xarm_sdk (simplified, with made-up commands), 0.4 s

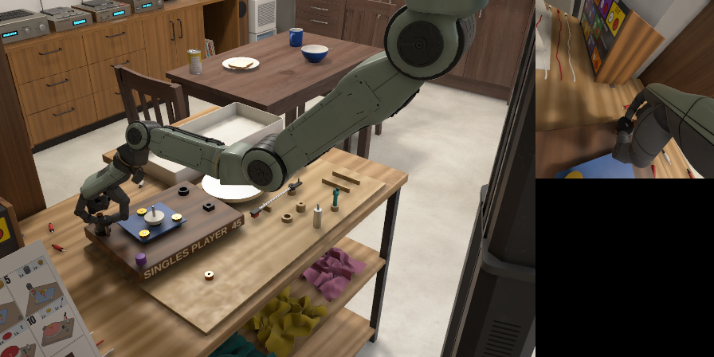R 793 -40 98, 0 0 -100, 91 41 0, 15, tips 23 32 129, 24 80 131, 9 54 76, -13 51 68. Base. Camera 56 831 869, 28 -81 -52, -94 -33 0
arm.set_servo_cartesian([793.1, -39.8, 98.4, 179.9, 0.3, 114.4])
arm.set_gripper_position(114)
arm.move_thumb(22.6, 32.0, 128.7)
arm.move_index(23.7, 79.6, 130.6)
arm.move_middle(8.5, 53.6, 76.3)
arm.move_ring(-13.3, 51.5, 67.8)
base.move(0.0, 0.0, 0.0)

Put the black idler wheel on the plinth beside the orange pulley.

arm.set_servo_cartesian([792.4, -40.0, 104.0, 179.9, 0.2, 114.4])
arm.set_gripper_position(149)
arm.move_thumb(22.4, 28.1, 128.7)
arm.move_index(23.5, 83.1, 130.8)
arm.move_middle(8.6, 53.6, 76.3)
arm.move_ring(-13.3, 50.7, 67.8)
